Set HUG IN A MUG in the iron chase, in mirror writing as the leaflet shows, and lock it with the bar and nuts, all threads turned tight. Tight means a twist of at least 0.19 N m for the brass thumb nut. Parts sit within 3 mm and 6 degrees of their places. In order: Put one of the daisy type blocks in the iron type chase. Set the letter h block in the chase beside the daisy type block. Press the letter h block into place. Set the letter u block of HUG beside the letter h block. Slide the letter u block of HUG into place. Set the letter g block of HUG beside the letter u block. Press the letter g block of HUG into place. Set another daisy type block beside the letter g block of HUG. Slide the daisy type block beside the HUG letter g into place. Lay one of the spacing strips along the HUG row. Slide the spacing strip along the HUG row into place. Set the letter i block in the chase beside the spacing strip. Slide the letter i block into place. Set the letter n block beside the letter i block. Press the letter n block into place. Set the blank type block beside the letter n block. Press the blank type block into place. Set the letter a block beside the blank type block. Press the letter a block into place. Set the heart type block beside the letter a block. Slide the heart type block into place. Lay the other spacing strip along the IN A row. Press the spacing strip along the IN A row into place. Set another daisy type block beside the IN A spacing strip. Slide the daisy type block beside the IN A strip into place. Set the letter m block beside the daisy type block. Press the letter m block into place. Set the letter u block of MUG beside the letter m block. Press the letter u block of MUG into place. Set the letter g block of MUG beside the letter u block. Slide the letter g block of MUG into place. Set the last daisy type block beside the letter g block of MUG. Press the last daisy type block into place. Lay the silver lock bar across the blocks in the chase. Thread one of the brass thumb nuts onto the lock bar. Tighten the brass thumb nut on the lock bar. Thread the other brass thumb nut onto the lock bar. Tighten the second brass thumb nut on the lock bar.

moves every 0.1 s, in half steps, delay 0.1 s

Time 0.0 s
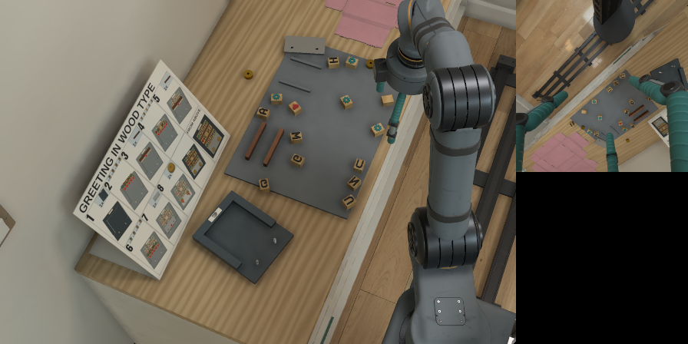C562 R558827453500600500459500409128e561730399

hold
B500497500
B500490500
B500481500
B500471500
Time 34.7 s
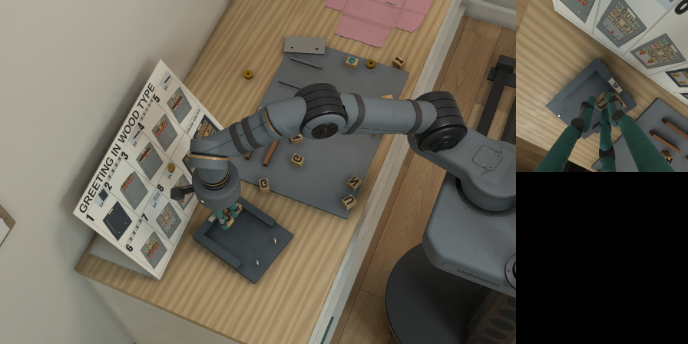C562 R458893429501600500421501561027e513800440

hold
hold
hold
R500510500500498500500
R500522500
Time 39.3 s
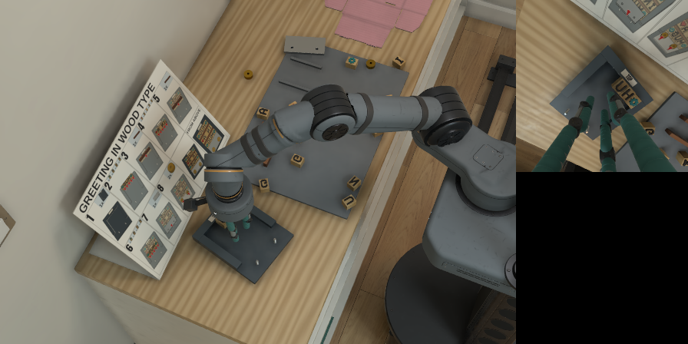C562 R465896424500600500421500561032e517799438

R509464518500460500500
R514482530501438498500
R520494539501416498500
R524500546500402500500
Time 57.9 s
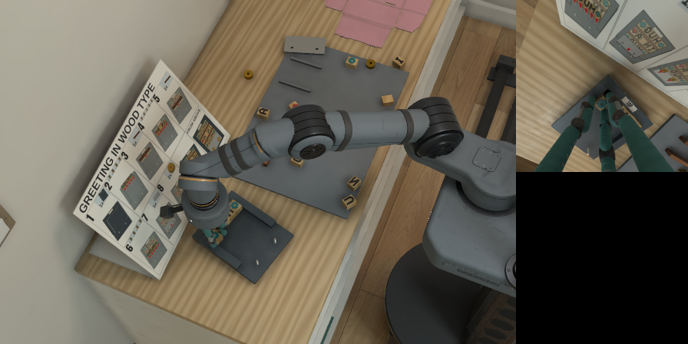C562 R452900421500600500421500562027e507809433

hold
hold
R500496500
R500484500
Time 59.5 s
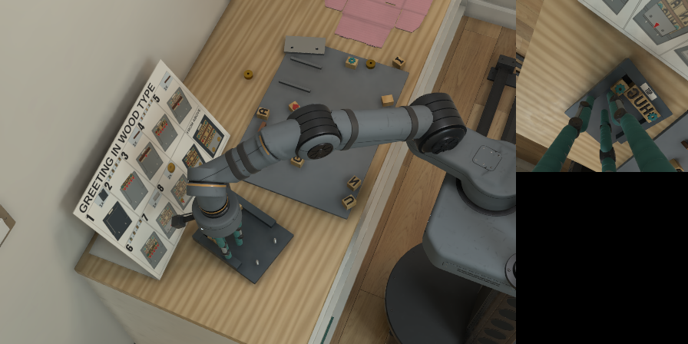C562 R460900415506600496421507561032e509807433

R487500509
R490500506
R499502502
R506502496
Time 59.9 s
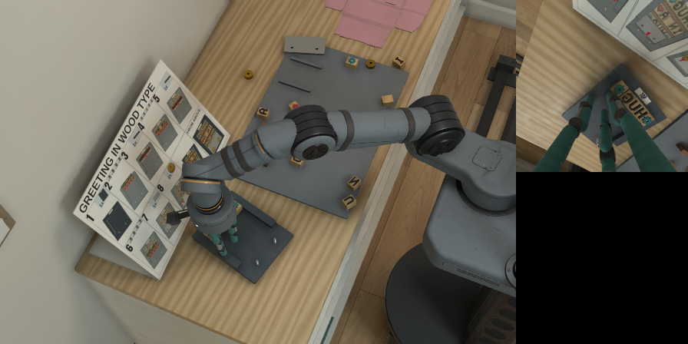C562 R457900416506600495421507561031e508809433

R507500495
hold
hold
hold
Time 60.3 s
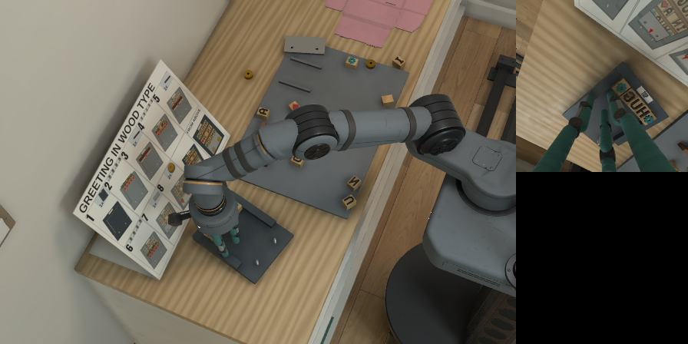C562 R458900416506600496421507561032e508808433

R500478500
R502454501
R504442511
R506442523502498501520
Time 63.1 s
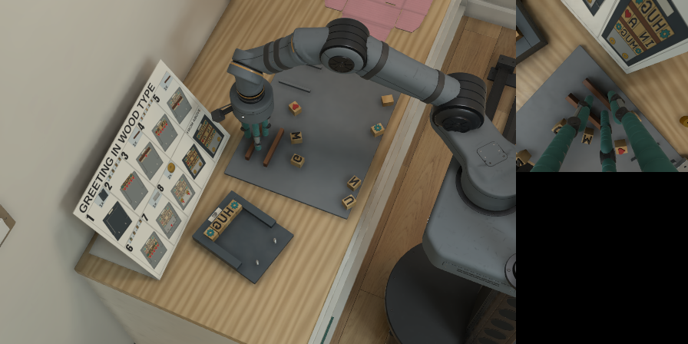C562 R477902487500600500409500541035e527798476

R500512500
hold
hold
R500500500500500500484
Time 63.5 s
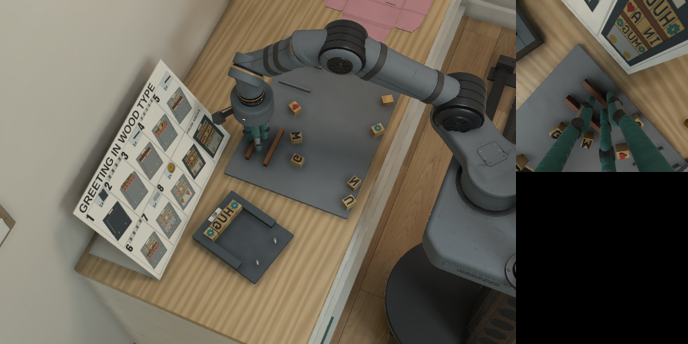C562 R477904487500600500409500541028e526800476

hold
hold
hold
hold
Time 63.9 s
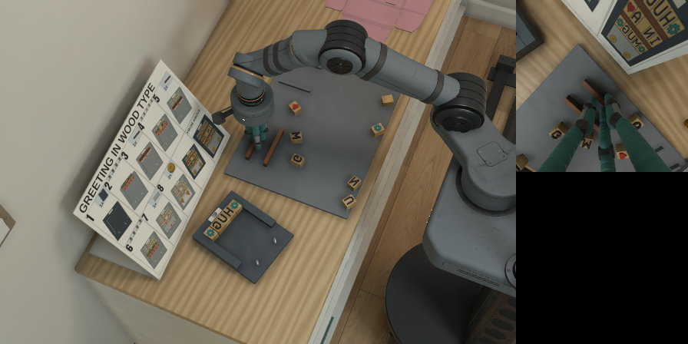C562 R477904487500600500409500541018e526800476

R500498500500500500494
hold
R500500500
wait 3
R500478500
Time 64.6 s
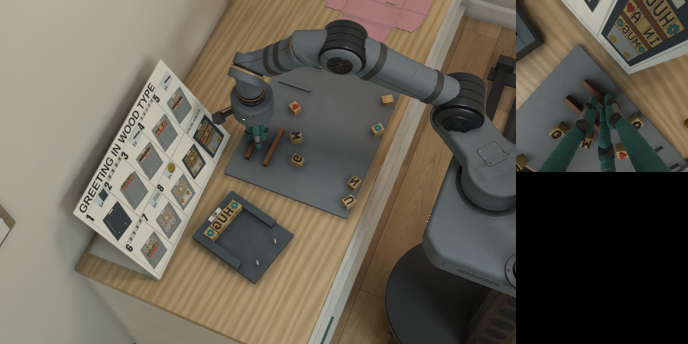C562 R477904487500600500409500541017e526800476

R500454500
R501434494
R498428486500498500500
R494444463e509480478
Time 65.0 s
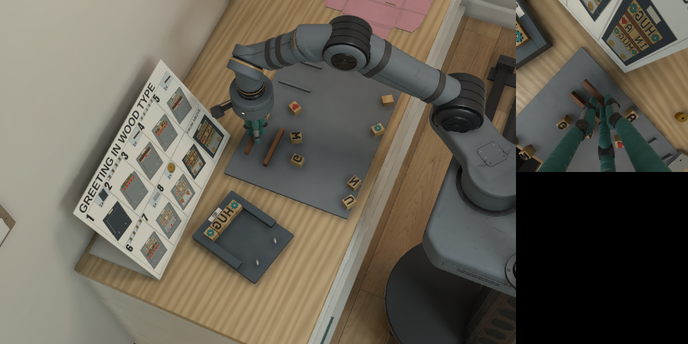C562 R477895487500600500409500542017e529795475

R490466436501496498500
R483484410501494498500
R480496389500492500500
R478506379500492500500
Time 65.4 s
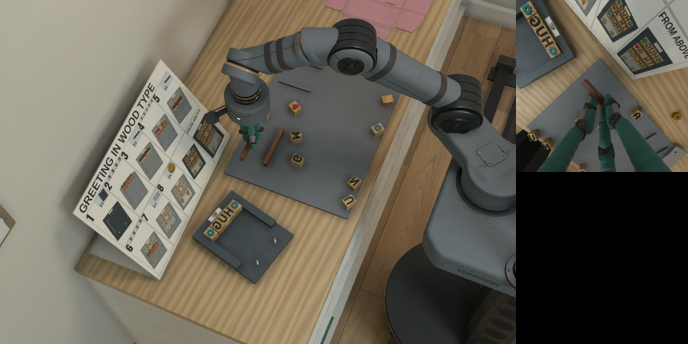C562 R474886474500600500408500539017e529791468

R479510377500492500500
R478516379498492499500
R477524381497492501500
R481528392499492502500
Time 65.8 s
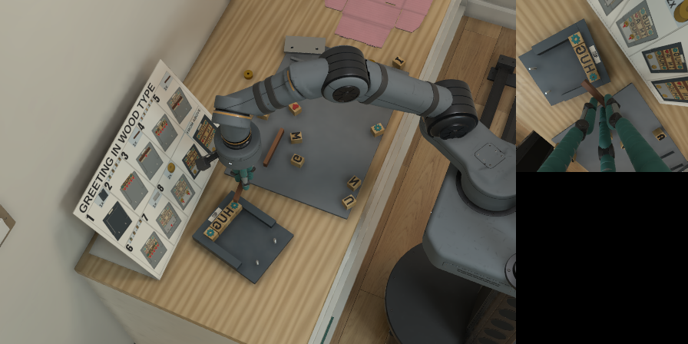C562 R470888447501600500406500533017e523792452

R484526407499492502500
R489518434
R492510462
R497504485
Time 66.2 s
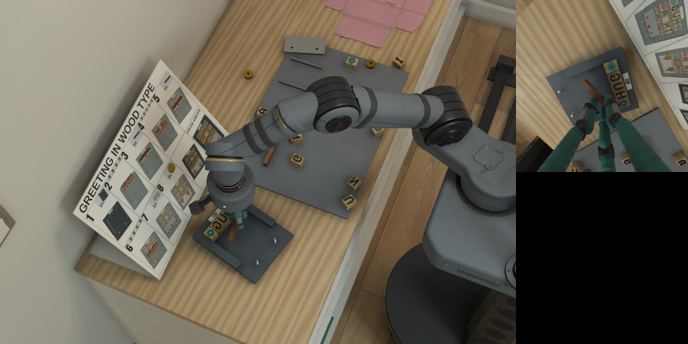C562 R466893426500600500404500528017e518796440

R499502497500498500500
hold
R500500500500500500500
R500502500
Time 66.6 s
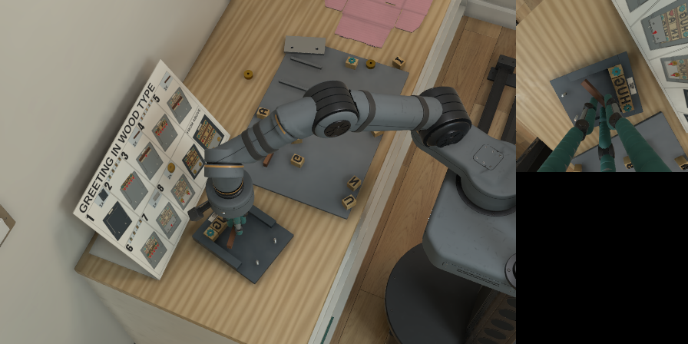C562 R465894424500600500404500527017e518797438

R501510503
R501520503
R501528503
R500532500500502500500e496526503
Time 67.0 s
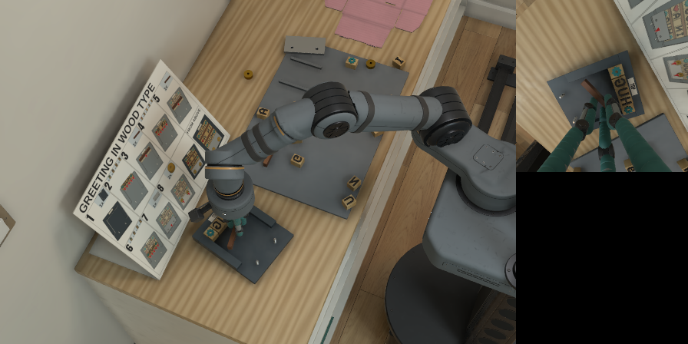C562 R465897425500600500404500527017e517798439

R500526500500508500500e499520502
R499516502499516502500
R497508501500526500500
R496502500500532500500
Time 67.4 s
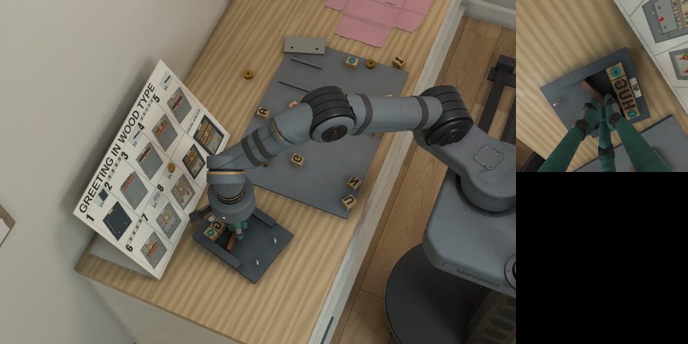C562 R465902425500600500407500536017e517802439

R496502500500534500500
R497504501500532500500
R497502501500518500500
R499500502500506500500
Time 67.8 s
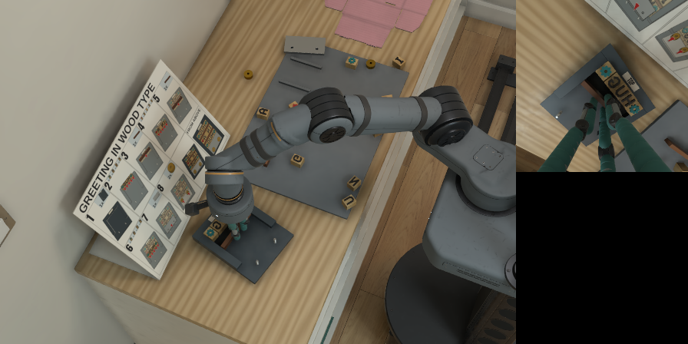C562 R465903425500600500418500557017e516803439

R500500500
hold
R500500500500500500510
R500500500500500500506
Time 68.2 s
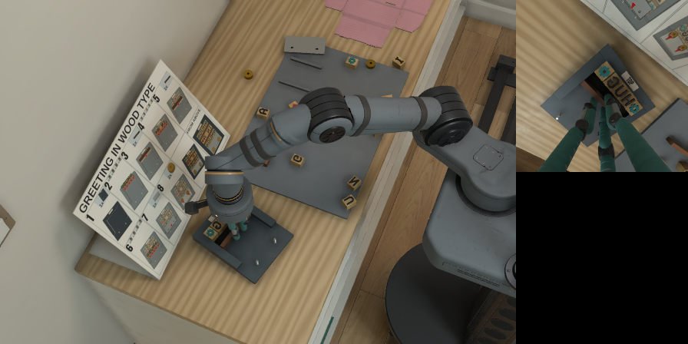C562 R465903425500600500419500558017e516803439

hold
hold
R500498500
R500486500500504500500
R503472499500508500500
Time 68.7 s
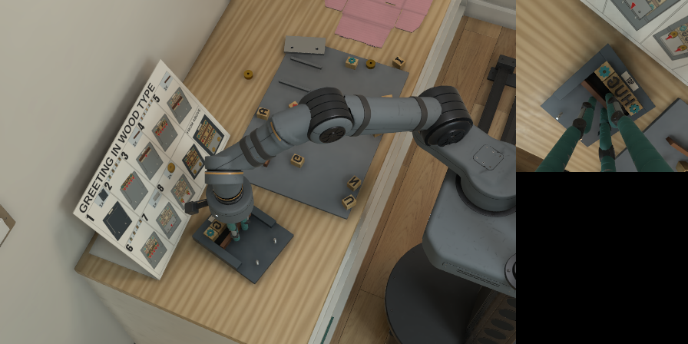C562 R465902425500600500419500558023e516803439

R508474493500506500500
R515484488
R522494482
R527502478
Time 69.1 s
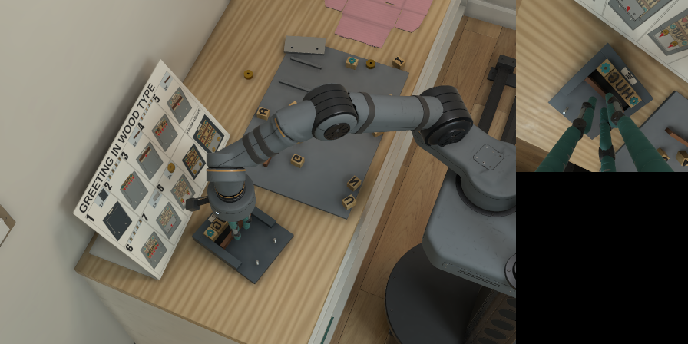C562 R466898424500600500421500561023e518799438

R522516482
R512526490
R504526497
R497520505
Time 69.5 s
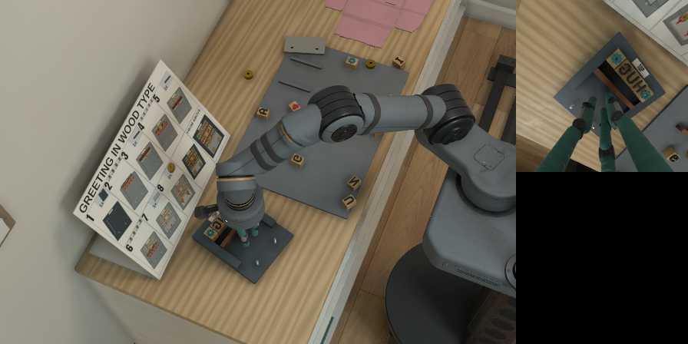C562 R471901420500600500421500561023e520799437

R488512510
R482504513
R478500516
R481500515
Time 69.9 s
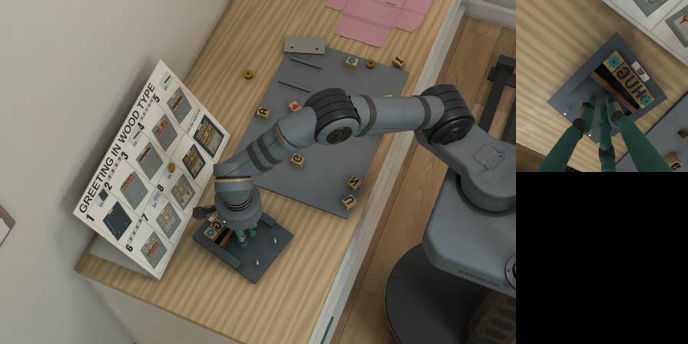C562 R468903422500600500421500561023e518801437

R487500509
R493500505
R501498498
R507500495
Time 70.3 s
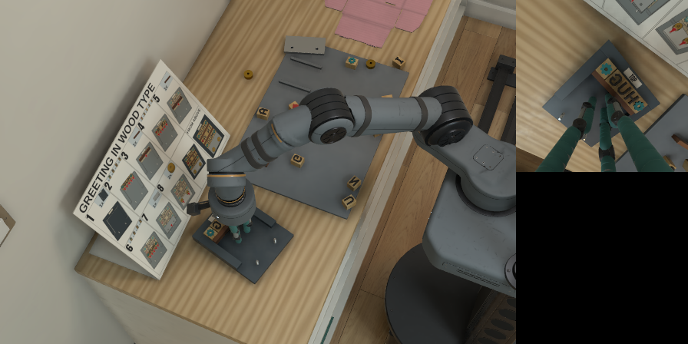C562 R466903424500600500421500561023e516803438

hold
hold
hold
R500478500
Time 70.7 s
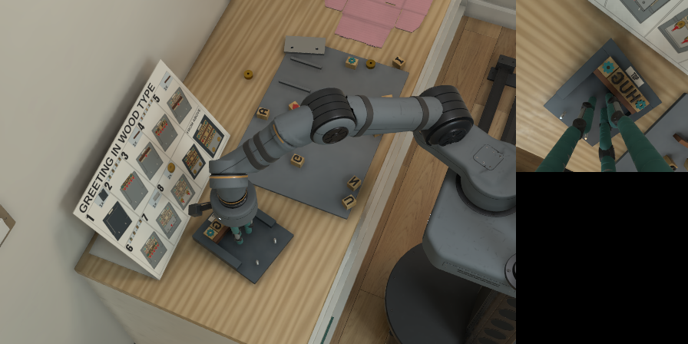C562 R467903423500600500421500561023e517802438

R502452501
R504434504
R510430512500500500521
R524446528501502498500
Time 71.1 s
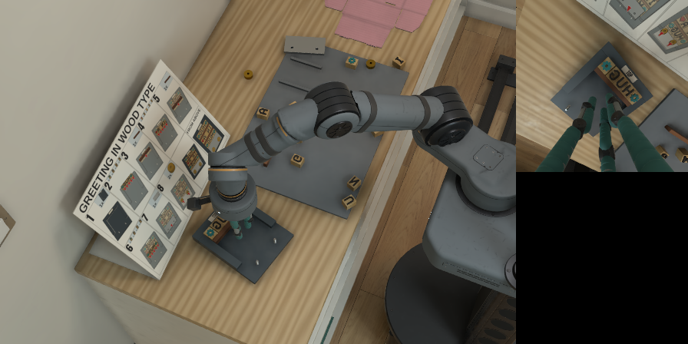C562 R467894424500600500421500561023e519797439

R541466548501502498500
R559484570500502500500
R573496586e567470563
R581500593499504497500
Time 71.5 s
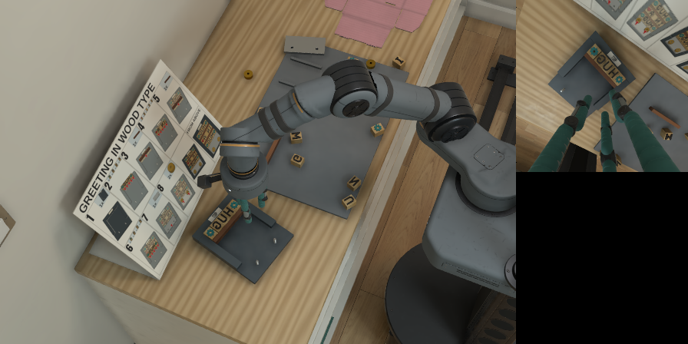C562 R475886434499600500422499562044e529788446

R581500593499504497500
R580500594501504498500
R580500594
R582498595501502498500
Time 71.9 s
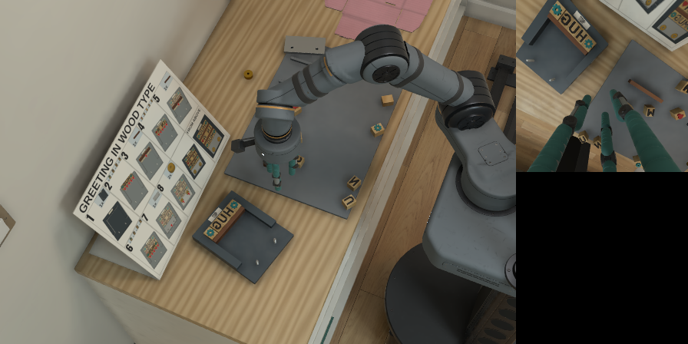C562 R493886455499600500424499564044e544781460

R580500594499504497500
R580500594
R580500594501504498500
R580500594
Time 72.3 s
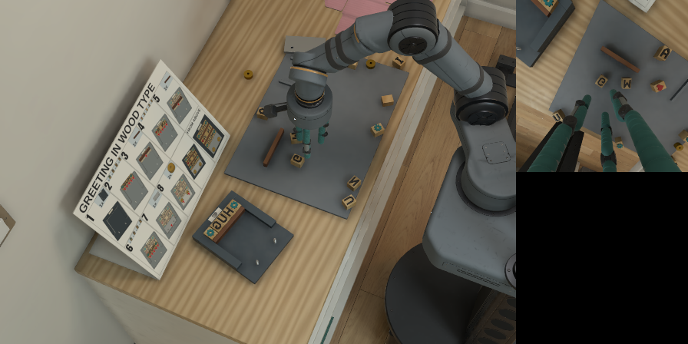C562 R512886475500600500425500566044e559776471

R580500594501504498500
R580500594
R580500594501504498500
R580500594
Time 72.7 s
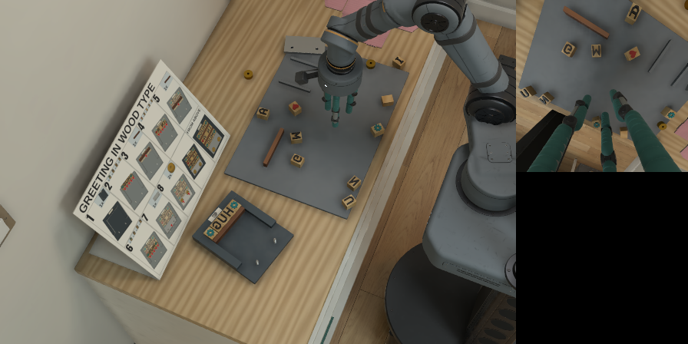C562 R530886496500600500427500568044e572774481

R580500594500502500500e555504541
R580504594500504500500e555508541
R582510595503504499500
R580520594503504499500
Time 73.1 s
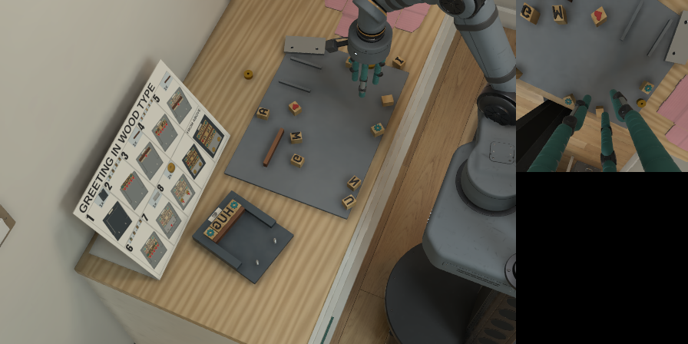C562 R548886517499600499428500570044e584774490

R576526593
R571530585501502498500
R562530572503504499500
R542522550
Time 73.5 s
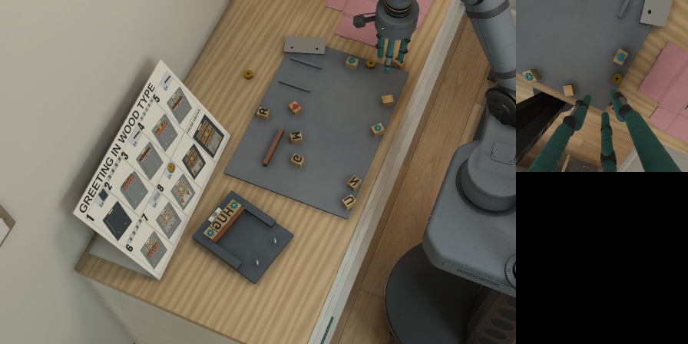C562 R565891537500600499430501571044e591779502

R525512531
R509504513
hold
R500500500
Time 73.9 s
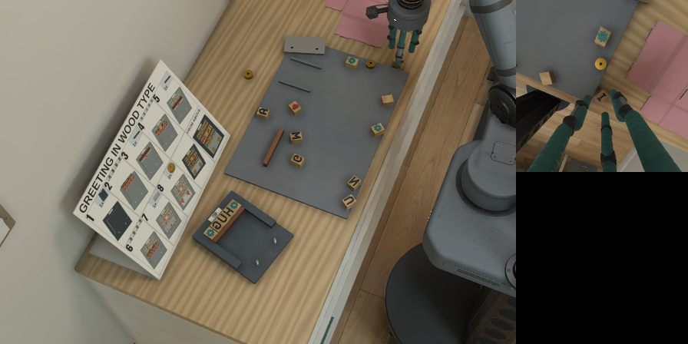C562 R572895545500600500431500572044e594782507

hold
R500502500
R500512500
R501524498
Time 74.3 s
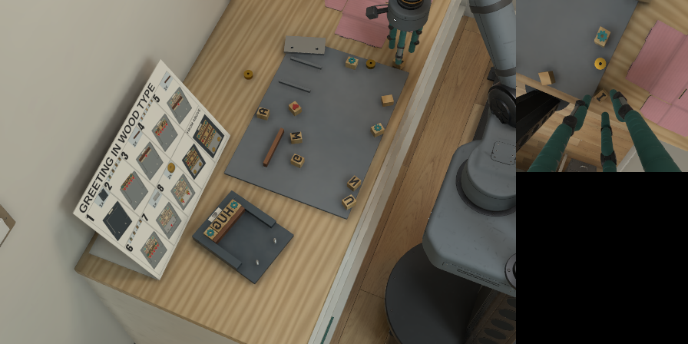C562 R572895545500600500431500572044e594782507

R501534498
R501536498500502500492
R500526500
R500516500
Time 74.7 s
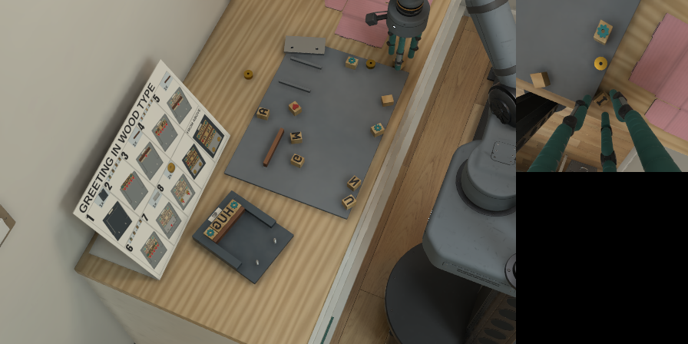C562 R572902544500600500431500572044e593785509

hold
hold
R500500500
R500500500500500500485
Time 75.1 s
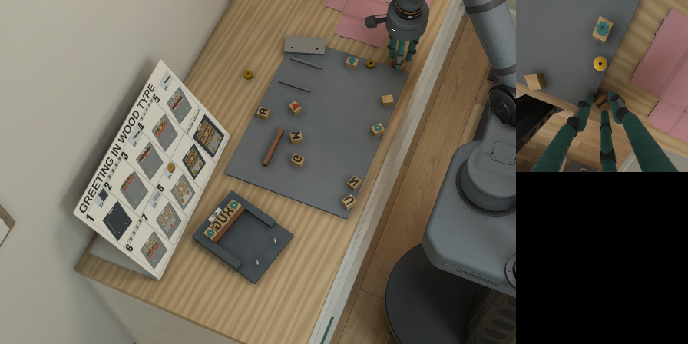C562 R572904544500600500431500573036e592786510

hold
hold
hold
hold
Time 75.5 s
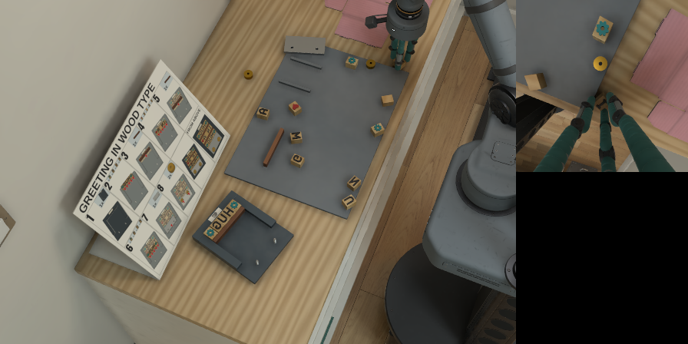C562 R572904544500600500431500573027e592786510

R500500500500500500494
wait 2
R500478500
R498454499
R498434495e517472471
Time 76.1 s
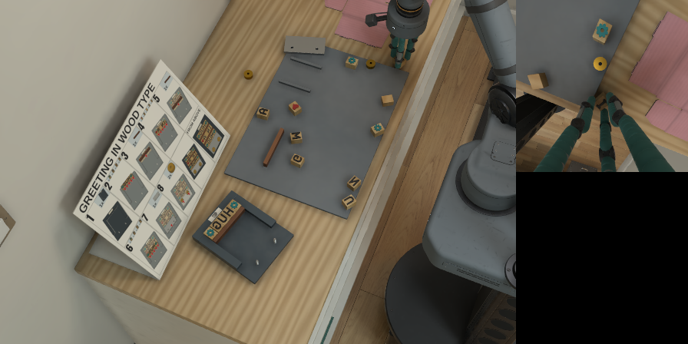C562 R572900544500600501431500573027e593785509

R492428489
R476442472498498499500
R457464451
R440484429498496499500
